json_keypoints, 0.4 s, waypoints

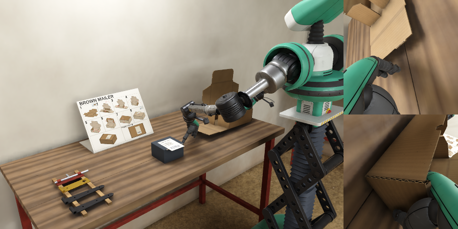R 499 -149 874, 59 1 -81, -4 100 -2, 4, tips 15 39 122, 21 58 123, 4 58 124, -12 58 121, -28 60 108. L 449 350 882, 24 20 -95, -32 94 11, 96, tips 15 16 121, 21 -105 124, 4 -110 124, -12 -109 120, -28 -108 100. Base. Camera -637 1364 1559, 72 -60 -34, -64 -76 -3
{"right": {"points": [428.3, -149.7, 971.3, 499.4, -160.5, 874.4, 498.4, -136.7, 874.0], "thumb": [14.6, 39.0, 122.1], "index": [20.8, 57.9, 123.3], "middle": [4.1, 57.9, 123.7], "ring": [-12.4, 57.7, 121.0], "little": [-27.7, 59.9, 108.4]}, "left": {"points": [419.7, 326.4, 995.8, 430.2, 404.7, 888.4, 467.2, 295.6, 875.1], "thumb": [15.0, 15.5, 121.1], "index": [21.0, -104.9, 124.4], "middle": [3.9, -109.5, 123.7], "ring": [-12.1, -109.4, 120.0], "little": [-28.4, -107.6, 100.2]}, "base": [0.0, 0.0, 0.000]}

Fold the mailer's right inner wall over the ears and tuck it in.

{"right": {"points": [425.1, -150.8, 949.9, 497.8, -159.9, 854.3, 496.8, -140.0, 853.7], "thumb": [16.1, 48.1, 119.6], "index": [20.8, 55.5, 122.5], "middle": [4.1, 55.4, 123.3], "ring": [-12.2, 56.4, 120.7], "little": [-27.0, 59.9, 108.4]}, "left": {"points": [422.4, 326.1, 994.6, 432.7, 404.2, 887.2, 469.4, 295.6, 873.7], "thumb": [15.0, 15.6, 121.0], "index": [21.5, -108.7, 121.9], "middle": [3.8, -109.6, 123.6], "ring": [-12.1, -109.6, 119.9], "little": [-27.9, -105.9, 100.9]}, "base": [0.1, -0.2, 0.000]}
